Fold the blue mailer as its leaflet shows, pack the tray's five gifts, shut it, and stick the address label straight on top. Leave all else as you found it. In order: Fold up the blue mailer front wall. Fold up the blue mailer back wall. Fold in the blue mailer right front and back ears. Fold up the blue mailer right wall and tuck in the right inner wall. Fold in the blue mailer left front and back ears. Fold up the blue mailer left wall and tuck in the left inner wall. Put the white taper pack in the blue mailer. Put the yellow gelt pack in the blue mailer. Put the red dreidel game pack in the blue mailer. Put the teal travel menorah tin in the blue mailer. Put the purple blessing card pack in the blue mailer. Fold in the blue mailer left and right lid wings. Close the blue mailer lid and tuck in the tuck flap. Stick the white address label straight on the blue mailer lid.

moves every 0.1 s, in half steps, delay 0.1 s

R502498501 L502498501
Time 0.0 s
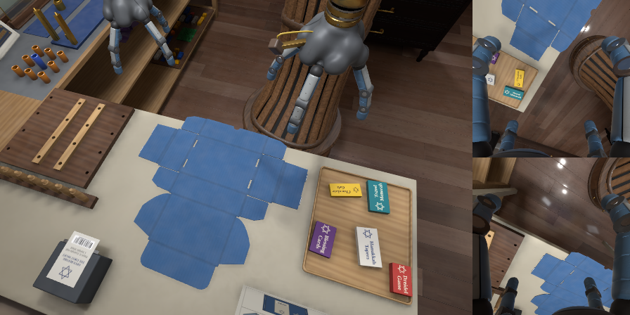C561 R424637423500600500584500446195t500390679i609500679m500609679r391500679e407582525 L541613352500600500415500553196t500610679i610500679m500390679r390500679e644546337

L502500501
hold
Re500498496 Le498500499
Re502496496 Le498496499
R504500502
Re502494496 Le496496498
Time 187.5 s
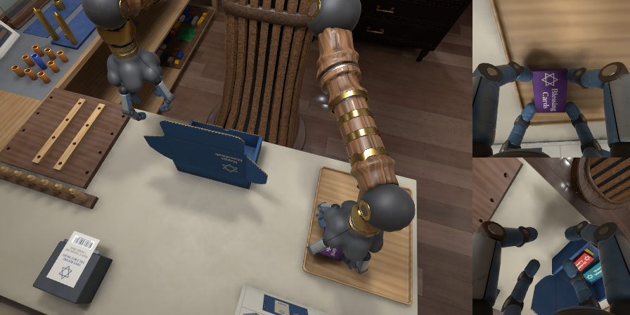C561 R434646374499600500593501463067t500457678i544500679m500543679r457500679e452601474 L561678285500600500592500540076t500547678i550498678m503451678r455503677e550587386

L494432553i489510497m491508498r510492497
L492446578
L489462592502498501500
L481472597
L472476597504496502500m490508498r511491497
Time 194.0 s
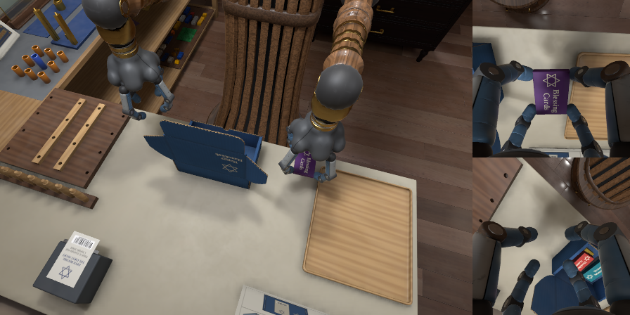C561 R434646374499600500593501463067t500457678i544500679m500543679r457500679e452601474 L542661336500600500586500550080t500550678i550500678m500451678r450501678e580601432

L403486527
L403492527
L402496529
L402498526i491506497
L404498525
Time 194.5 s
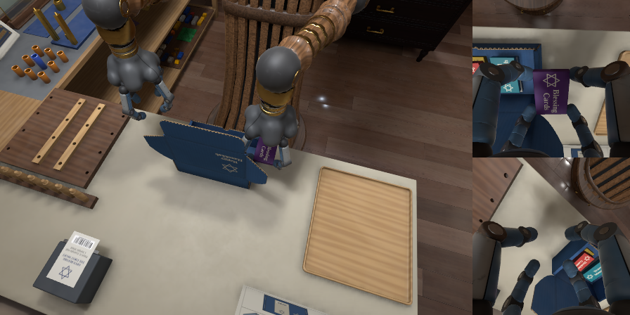C561 R434646374499600500593500463067t500457678i544500679m500543679r457500679e452601474 L515658343501600500587499549080t500550678i550500678m500451678r450501678e572601429

L403498527
L409498525
L446498516
L485498506
hold
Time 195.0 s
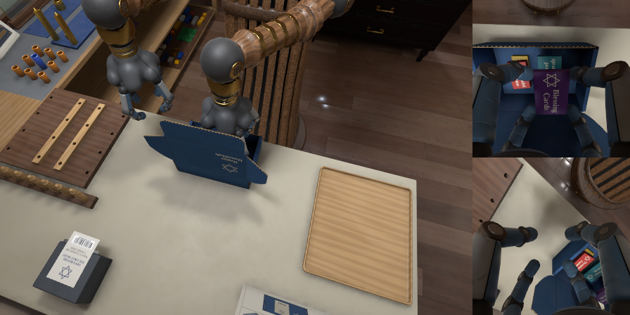C561 R434646374500600500593500463067t500457678i544500679m500543679r457500679e452601474 L491658349501600500587499549080t500550678i550500678m500451678r450501678e561600425

hold
L504498502499500502500
Lm494508498r510495498
L500518500
L497552496500504500500
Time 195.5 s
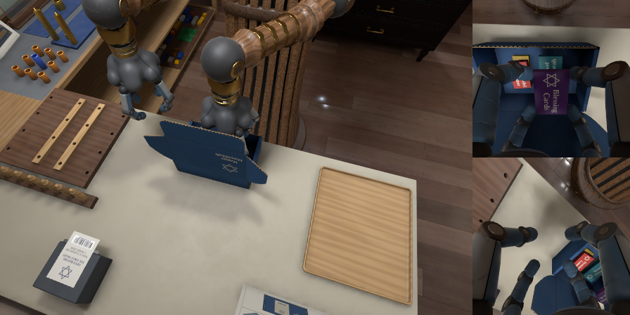C561 R434646374500600500593500463067t500457678i544500679m500543679r457500679e452601474 L491658349500600500587500549080t500550678i550500678m500451678r450501678e561600425

L498570495
L500566496
L501550498499500502500
L502534501
L504518502t500497499i496503499m497504499r505497498
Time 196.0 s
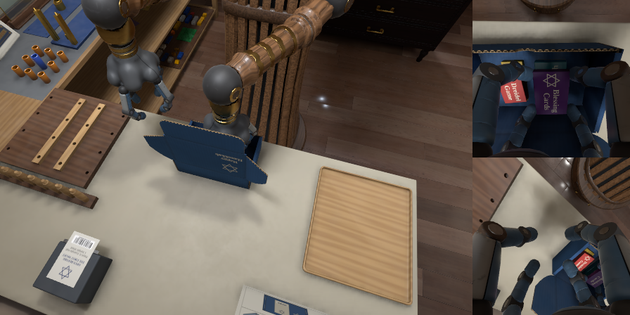C561 R434646374500600500593500463067t500457678i544500679m500543679r457500679e452601474 L491674348501600501588499548080t500550678i550500678m500451678r450501679e560600425

Lt500499500i499500500m500501500r501500500
L501500503t500501500i501500500m500499500r499500500
Lt500502500i502500500m500498500r498500500
Lt500503500i502501500m499498500r497499500
L502498501m499498500r498499500
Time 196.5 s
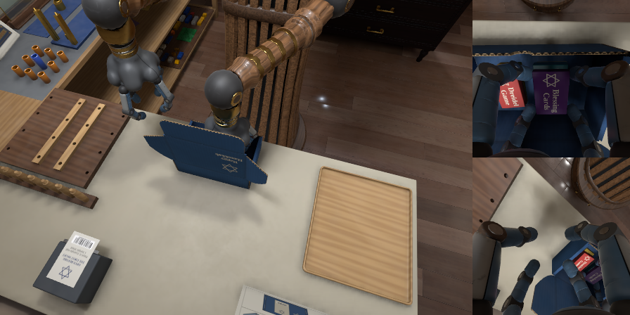C561 R434646374500600500593500463067t500457678i544500679m500543679r457500679e452601474 L491676348500600500588500548085t500553678i552499678m501449678r448501679e561600425

Li501501500
hold
Lt500499500
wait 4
L502498501
hold
hold
L503464504500498500500
L503430504t500499500i499500500m500501500r501500500
L503422506500498500500r499500500
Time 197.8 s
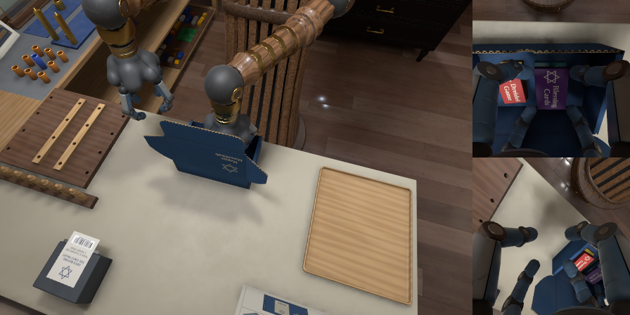C561 R434646374500600500593500463067t500457678i544500679m500543679r457500679e452601474 L491671348500600500588500548086t500553678i553500678m500447678r447501679e561600425

L505428507r501499500
L517436507499502502500t500498500i496500500m500503500r505499499
L531442506496504507500t500499501i499500501m500501501r502500500
L558446502493510512500t500499500i499500500m500501500r502500500
L580446500489516517500t500496499i494500499m500506499r506500499e586504531
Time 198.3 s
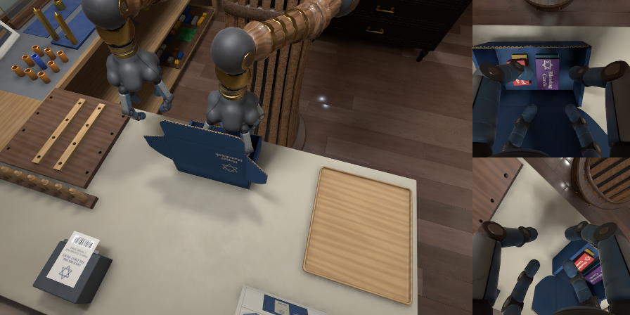C561 R434646374500600500593500463067t500457678i544500679m500543679r457500679e452601474 L495652349496600497588505546082t500551679i551500679m500449679r450500678e565601427

L591452497487518520500t500496500i496500500m500504500r504500500e603500533
R501494498498500499500 L588456493488520523500t500498500i497500500m500503500
R495478484490498490500 L570466493491520520500i500500501m500500501r500500501
R489464466481498481500 L548472492493520517500i499500500
R485460460476498478500 L529476484494522515500t500496499i495500499m500505499r505500499
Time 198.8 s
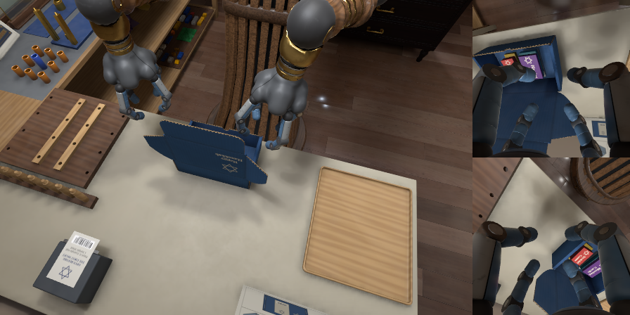C561 R434642371505600495593493464067t500457678i544500679m500543679r457500679e452601473 L515640347476597489592526528076t500548678i547500679m500453679r453500679e589600436

R485462460478498479500 L518478476494524515500t500499500i498500500m500502500r502500500
R489468462480496478500 L513478468494526515500i498500500
R492472464482496479500 L512480461495528513500t500497500i495500499m500505499r506500499
R493476467485498482500 L508480456495530513500t500501500i500500501m500500501r500500501
R495478468486498483500 L504482452493532512500t500497500i496500499m500505499r505500499
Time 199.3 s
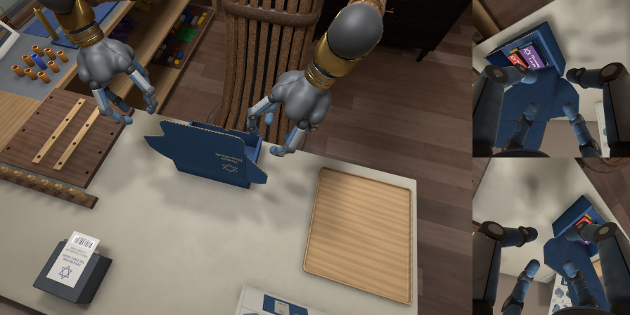C561 R431633359525594477590468470067t500457678i544500679m500543679r457500679e453601467 L519635338461592493592540503069t500545678i543500678m500457678r457500678e589600435

R498484470488498484500 L502482446493532512500t500500501i502500501m500498501r498500501
R498486470489496487500 L499484447493530512500t500499500i498500499m500503499r502500499
R500488470491496488500 L499486447492530510500t500500501i502500501m500498501r497500501
R502490471492498489500 L498486449493528508500
R504492472496498491500 L497488455494526506500
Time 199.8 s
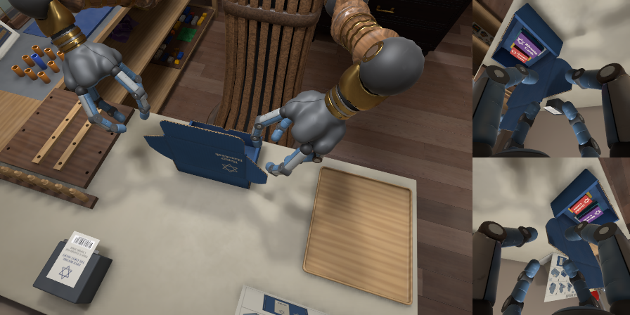C561 R431629350539587469585454476067t500457678i544500679m500543679r457500679e454601458 L519630324449586502582550473068t500545679i542500678m500458679r458500679e569601423

R507492474495496493500 L497490460494524506500r499500500
R509496475496496495500 L499490465495520504500i501500500m500499500
R511498476497498496500 L498492474495516502500
R517498477499498497500 L494496485496512500500
R527500476500496500500 L485500499498508499500e478492486
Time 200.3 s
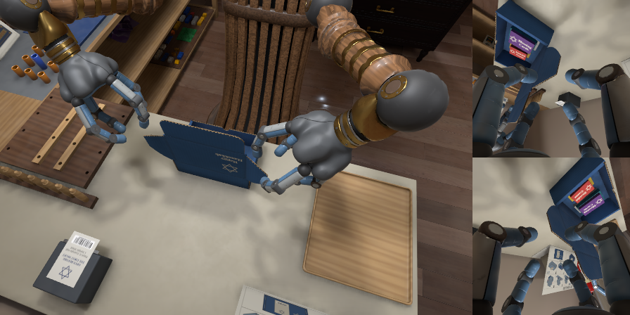C561 R433628342545583468583448480067t500457678i544500679m500543679r457500679e455599451 L518628314445583509573552455069t500545679i544500679m500456679r456500679e553597409

R550510470504496500500 L454508514502506496500e477494496
R566518467509496500500 L429518525506504494500e476494503
R545512479 L448514520506502494500e484496500
R516502495502498501500
hold
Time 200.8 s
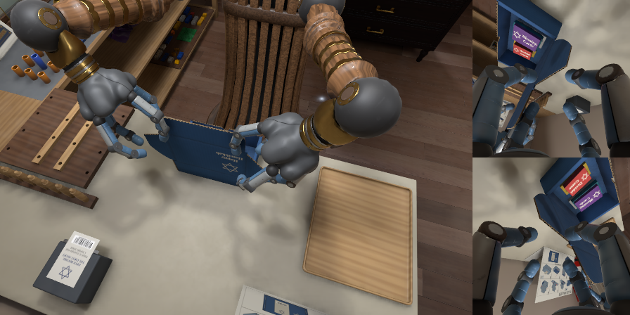C561 R445631335546585473584449481067t500457678i544500679m500543679r457500679e457598445 L506631317449585514572551454069t500545679i544500679m500456679r456500679e549596409

hold
hold
L501498503
R499500502
R498498504
R498498504
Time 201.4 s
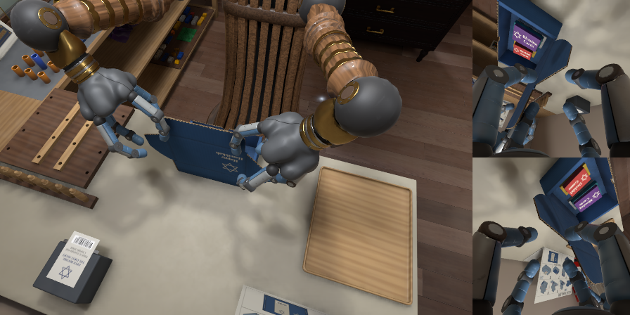C561 R445631335546585473584449481067t500457678i544500679m500543679r457500679e457598445 L506631317449585514572551454069t500545679i544500679m500456679r456500679e549596409

hold
hold
L501498503
L493512508
L479540518
L478544520
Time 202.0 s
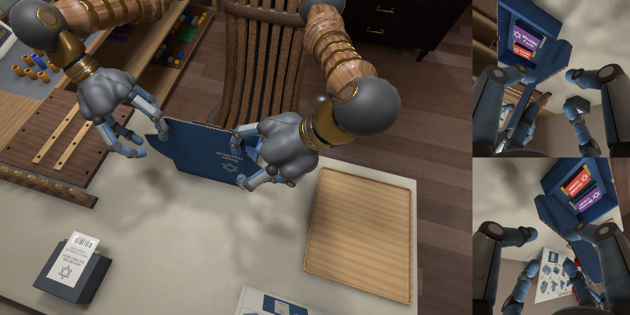C561 R444631335546585473584449481067t500457678i544500679m500543679r457500679e457598445 L506632317449585514572551454069t500545679i544500679m500456679r456500679e549596409

L489522512499498502500
R511512501 L497506505502494501500
R526538498 L502500501505486498500
R526544498500502500500 L504498497507480499500
R515524501501506498500 L505498498510474499500
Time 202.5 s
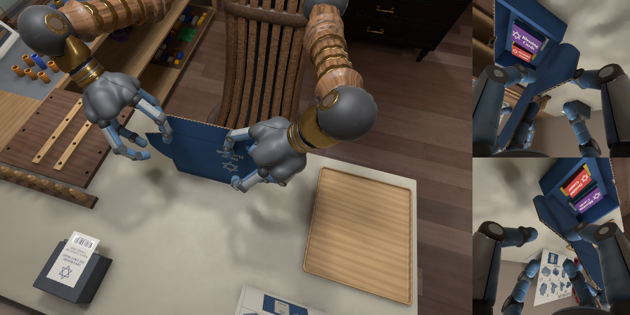C561 R447635335546585473584449481067t500457678i544500679m500543679r457500679e458599446 L503638320449585513575552459069t500545679i544500679m500456679r456500679e552597413

R505506503504510497500 L506498501513470498500
R499498502506516497500 L504498500513470498500
R495498502510522494500 L505498498513468498500
R495498502512528491500 L507498499513468498500t500499499
R495498502515530490500 L506500501512470500500
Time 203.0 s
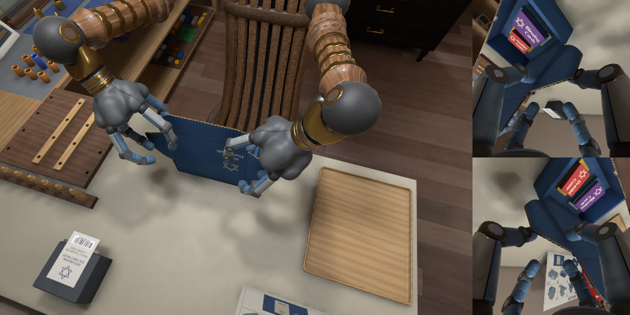C561 R448639335545585472579447468067t500457678i544500679m500543679r457500679e458599448 L504638319447585508584553487069t500545679i544500679m500456679r456500679e554598415

R494498503514530492500 L504498502512470500500e500502509
R495498504514530492500 L505498503512470500500
R497498505514528492500 L506498506512472500500
R496500507514528492500 L509500505512470500500i498499499
R497500510514530492500i499501500 L511500506512468500500
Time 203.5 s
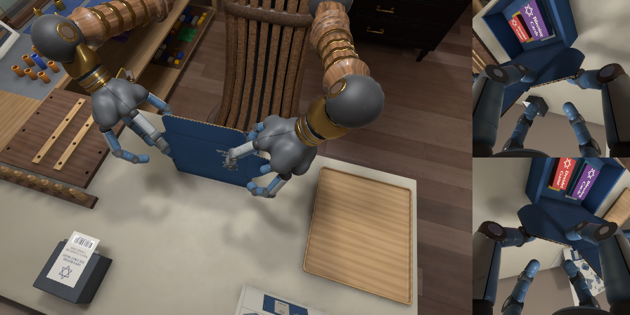C561 R447638335545585471561447440067t500456678i545499679m500543679r457500679e457599449 L506638318447585503583552518069t500544679i545501679m500456679r456500679e557599418

R499500511514530492500i499502500 L510500508513468500500
R499500511512530491500t500500501 L509500509513468500500
R499500511512530491500i498503500 L506500510513470500500i499499500
R501502510515530490500i497503500 L504500509512470502500
R501502510515530490500 L503502511515470501500
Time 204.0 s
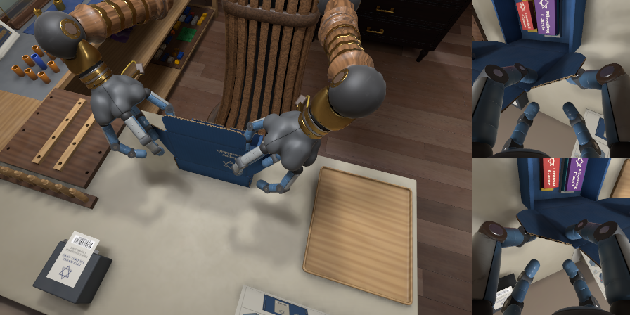C561 R446639337543585469536453420068t500456679i545498679m500543679r457500679e457600453 L508639320447585497574547548069t500544679i544500679m500456679r456500679e564600422

R503502511513532489500i497503499 L503502511517470502500
R506502510512530491500 L503502511517470502500i499499500
R506502510511524492500i499504499 L502504513515474501500t500500501
R506500510511516492500 L500502513512482502500
R510500510508508490500t500499499 L497502514511492504500i500498500
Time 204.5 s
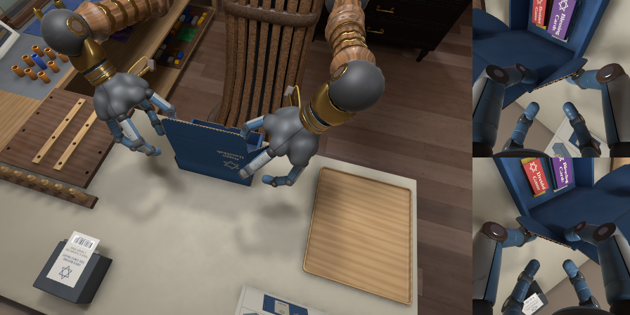C561 R446640340542585468508461408067t500457679i542500678m500543679r457500679e456600457 L509640322447585495556539573069t500544679i543500679m500456679r456500679e570601425

R517500507505502491500 L490502515510498503500i501498500
R522500505504498493500i501502500 L483500518507500504500
R525498504499492493500i501501501 L481498519503506506500i501500501
R522496505492486493500t500501500i502500501 L484496516499514511500
R519494506488480493500t500502499i497498499m500497499r503500499 L488494514493520512500t500499499i500501500
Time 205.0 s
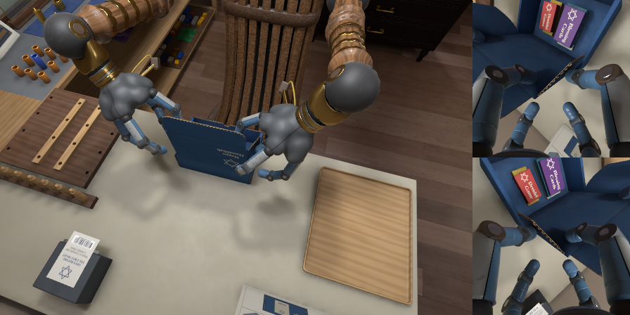C561 R451640341548583472505465406069t500454679i543502678m500543679r457500679e456600457 L506640326445583501553535577069t500545680i544499679m500456679r456500679e571601425

R518492505484474491500t500506499i492498498m500492498r508500498 L488494514490526515500
R519492503481474489500t500502500i501498500m500501500r499500500 L486494513489526519500
R519494503480476487500i503499501m500503501r497500501 L486494513491524520500
R518494505483478486500 L486494513493522521500t500498499
R519494503484482484500m500502501 L484492512494518524500
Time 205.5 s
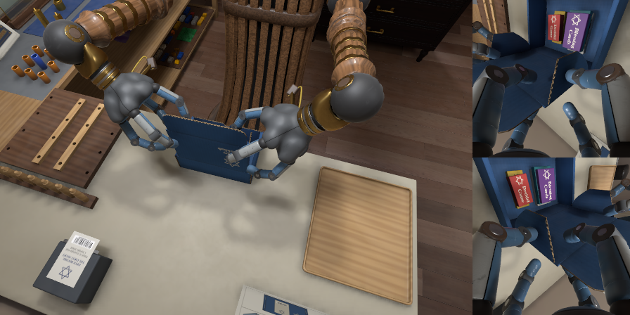C561 R456639342561574472522450416065t500456679i541500678m500542678r459500678e455600457 L502639329434574508563550560070t500545679i544499679m500456679r456500679e571601425

R519494499486486483500t500501500 L485492510495514522500
R517494498490490485500 L485494507499510518500
R513494498493494487500 L488494505501506514500t500498500
Lt500498500
hold
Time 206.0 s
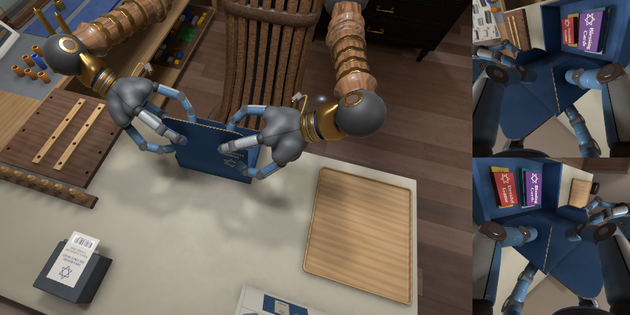C561 R461637342574562472525437426068t500456679i543500679m500544679r457500679e455600454 L497637332423562515560563550069t500544678i544499679m500456679r456500679e569601424

Rt500502500 L499500502
hold
R502498501t500501500i495500500m500495500r505500500 L497498501t500501500i495501500m500506500r505500500
R502496496t500506498i492500498m500492498r508500498 L496496498499500502500
R501496494499500497500 L496496495501500503500i490500500r510500500
R501496494t500507498i494500498m500493498r506500498 L496496495i495500500m500506500r505500500
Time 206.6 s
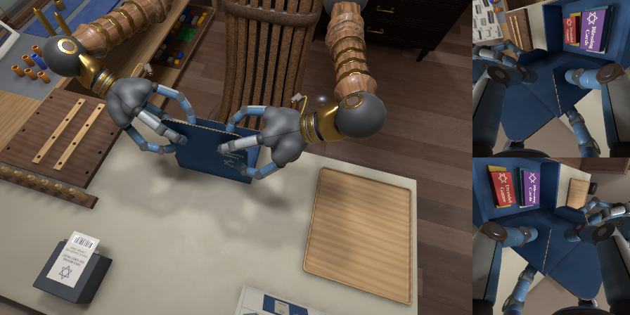C561 R461637341574561472524437426064t500457679i540500679m500540679r460500679e456600454 L497636331422561515559563550066t500545679i541500679m500459679r459500679e568601423

R500494496i496500499e509498484 L497496496i492500500m500510500r509500500
R502494496498500499500t500505499r503500499 L496496498m500506500r505500500
R502496496i498500499 L496496498499500502500t500499500i490500500m500500499r510500500
R500496496t500504499i498500499m501497499 L497496496t500495499i495500498m500507497r506500498
R500496496t500504499i498500500r502500500 L497496496t500493498i495500497m501509496r506500496
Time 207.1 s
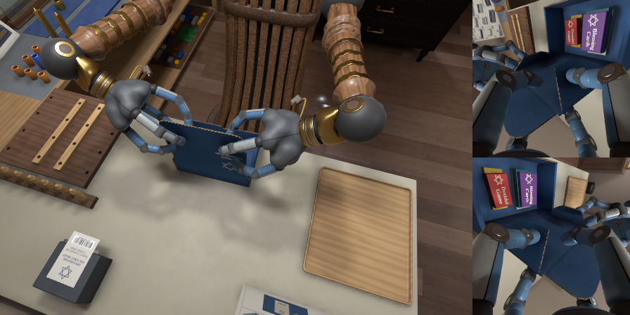C561 R461636339575560472523436427053t500462678i533500677m499535677r466500676e457600451 L496636329421560516559564550060t500546679i531500679m500467680r469500679e565601422

R502498496t500504499i498500500m502496499r502500500 L497496496t500493498i496500497m500511497r505500497
R501498498t500504499i497500500m502496499r503500500 Lt500494498
Rt500505499i497500499m501495498r504500499 Lt500495498i497500499r503500499
Rt500506499i496500499m501494498r505500499 Lt500494498i497500499m501506498r503500499
Rt500506498i495500498m501493497r505500498 Lt500493498i496500498m502506497r504500498
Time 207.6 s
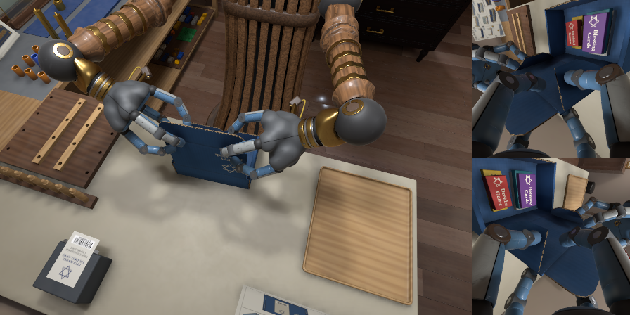C561 R461635338575560472523436427049t500464678i530500676m500533677r469500676e457599450 L496635328421560516558564550049t500542678i524500676m499474677r476500676e564600421

Rt500507498i494500498m501491497r506500498 Lt500493498i495500498m502507497r505500498
Rt500507497i493500498m501491497r507500497 L500498500t500493498i495500498m501507497r505500498e482496495
R500500500t500507497i494500498m501492497r507500497 Lt500494498i495500498m501508497r506500497
Rt500507497i494500498m501492497r507500497 Lt500493498i495500498m501507497r506501497
Rt500507498i495500498m500493498r506500498 Lt500493498i495500498m501507497r507501497
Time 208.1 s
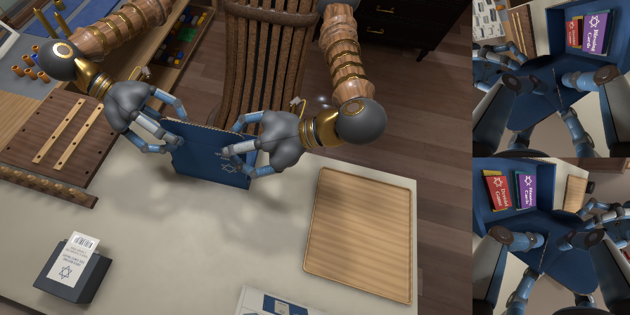C561 R461635338575560472523436427035t500471676i522500673m500525675r476500674e457599449 L495635328421560515558564550038t500537677i518500673m500479675r481500674e562600421

Rt500507498i495500498m500493498r506500498 Lt500492498i495500498m501508497r507501497
Rt500507498i495500498m500493498r507499498 Lt500493498i494500498m501508497r508501497
Rt500508497i494500497m501493497r508499497 Lt500492497i494500497m501508497r508501496
Rt500508497i493500498m501493498r508499497 Lt500492497i493500497m501508497r509501496
Rt500508497i493500498m501493497r509499496 Lt500492497i492500496m501508497r509501495
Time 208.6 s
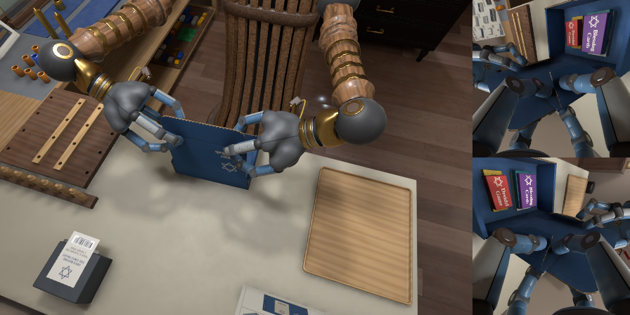C561 R461636338575560472523436427022t500477675i515500671m500519673r483500672e457599449 L495635328421560515558564550026t500531676i512500671m500485673r487500672e562600421

Rt500507497i494500498m500492497r509499496 Lt500492497i490499495m501508497r510502495
Rt500507497i493500496m500492496r510499495 Lt500493497i488499493m501510496r512502494
Rt500507497i491501494m501491496r511499494 Lt500493498i486498492m501511495r513501493
Rt500508496i489501493r511499494 Lt500494498i485498491m501511494r514501492
Rt500509496i488501492m502491496r512499493 Lt500494497i483497489m501511493r515501490
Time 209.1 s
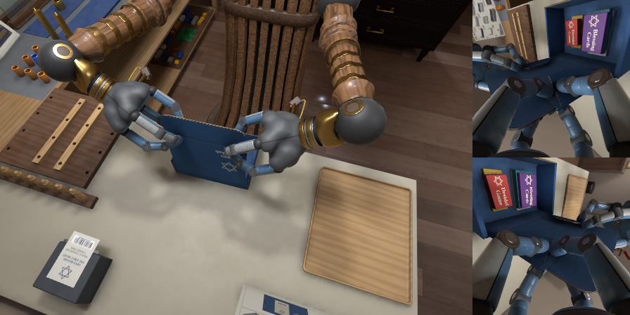C561 R461636338575560472523436427012t500482674i511499670m499514672r487500671e457599449 L495635328421560515558564550017t500525674i511502672m500488674r488501673e562600421

Ri487502491m502490495r513498492 Li482497487m501512492r517501489
Rt500510495i486503491m502488494r514498491 Lt500495497i481496486m501513492r518501488
Ri486503490m502487493r515497490 Li480496485m502514492r519501487
Rt500511494i484503489m502487492r516497490 Lt500495498i479495484m502514491
Ri483503488m503486492r517497489 Li478495483m502515491r520500486
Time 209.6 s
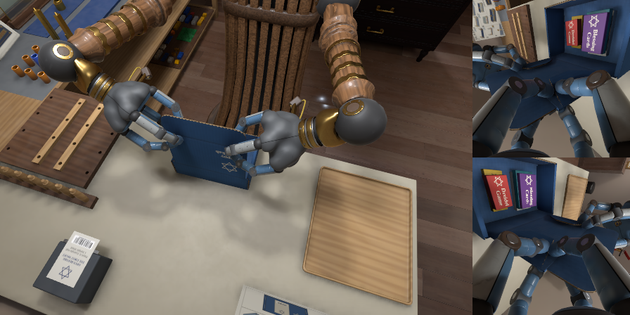C561 R461636338575560472523436427011t500483674i509498669m499514673r487501671e457599449 L495635328421560515558564550014t500522673i510503671m499489674r489501673e562600421

Rt500512493i482504486m503486491r518497488 Li476495481m502515490r521500485
Ri482504485 Lt500495497i475494479m502516489r522500483
Rt500511493i481504485 Lr523500483
Rt500508495i486503490m502490494r513497492 Lt500497499i481496486m501512493r516500489
Rt500502499i496501498m501497499r504499498 Lt500499500i494499496m500503498r505500497
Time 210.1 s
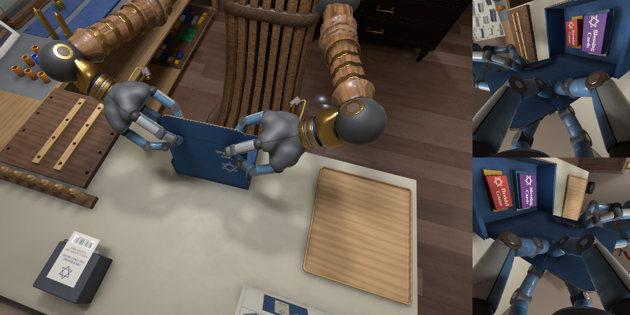C561 R461636338575560472523436427010t500484674i509498669m499514673r487501672e457599449 L495635328421560516558564550012t500520672i510503671m499489673r489501672e562600421

Rt500499500i501500500m500501500r499500500 Lt500501500i501500500m500499500r499500500
Rt500499500i502500500m500501500r499500500 Lt500502500i502500500m500498500r499500500
Rt500498500i502500500m501502500r498500500 Lt500503500i502500500m501498500r499500500
Rt500498499i503501500m501502499r498500499 Lt500503500i502500500m501498500r498501500
Rt500493500i510501503m501510501r492499501 Lt500509501i511499502m501490501r490501501
Rt500483502i521501506m502521503r480499504 Lt500520504i523498505m502474503r475500503
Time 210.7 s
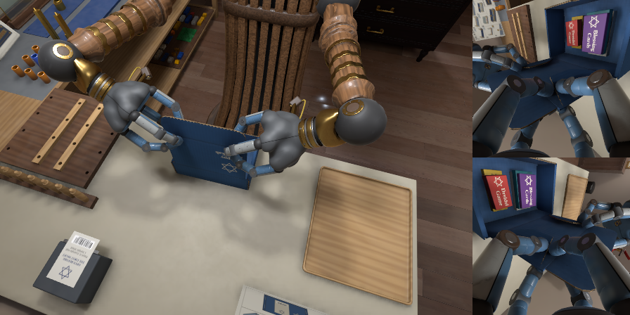C561 R461636338575560472523436427017t500479675i511498670m498516674r483501673e457599449 L496635328421560515558564550019t500524673i512503671m498486674r486500674e562600421

Rt500475503i528501508m503532505r469498506 Lt500530505i529497506m502464503r464500504
R501498503t500469502i529501506m503538503r467499504 Lt500536504i530498506m502459502r468499504
Rt500467500i526501503m502530501r477500502 Lt500533501i524499503m500477502r479500503
Rt500474499i518501502m500512501r489500501 Lt500520499m500491501r491500501
Rt500492501m499500501 Lt500499500i508499500m500501501
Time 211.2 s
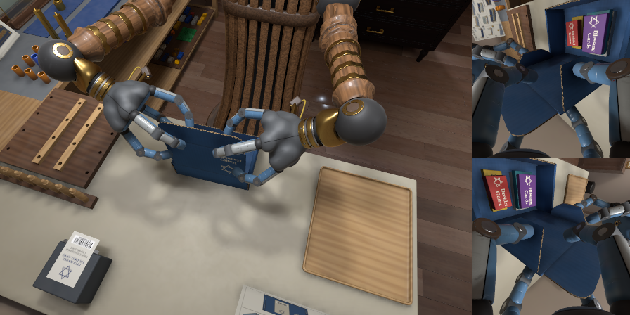C561 R461635338575560472523436427092t500444678i544499678m501556678r449500678e457599449 L496635328421560515558564550102t500565679i547501679m500444678r449500678e562600421

Rt500508501m499495501 Lt500489501
Rt500513501 Lt500487501
Rt500512501 Lt500491500
Rt500509500 Lt500494500
Lt500496500
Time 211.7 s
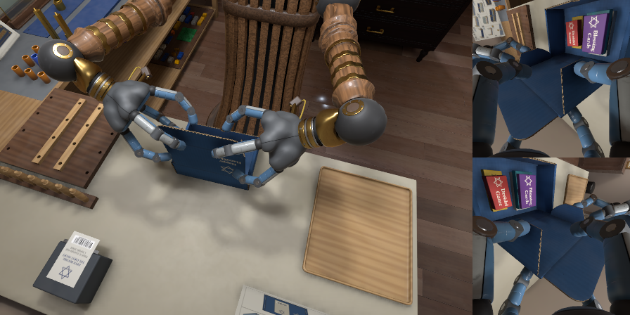C561 R461635338575560472523436427093t500443679i554500679m500555679r445500679e457599449 L496635328421560515558564550097t500561679i554500679m500445679r446500679e562600421

Rt500504500
Rt500502500
R498498504t500501500 L504498502
R486498508501500503500t500499500 L514500503499498497500t500501500
R473498515500498504500 L526500503498498495500
